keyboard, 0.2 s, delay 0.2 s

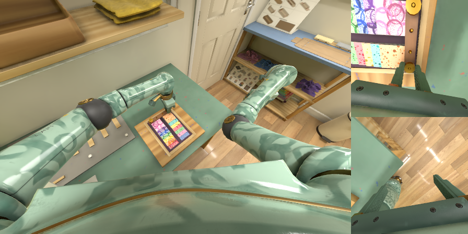R 412 519 375, 0 100 0, 99 0 11, 110. L -47 565 392, -1 100 0, -48 -1 88, 24. Base. Camera 637, 0 86 51, 100 0 0

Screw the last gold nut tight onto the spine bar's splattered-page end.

L> w1 z15
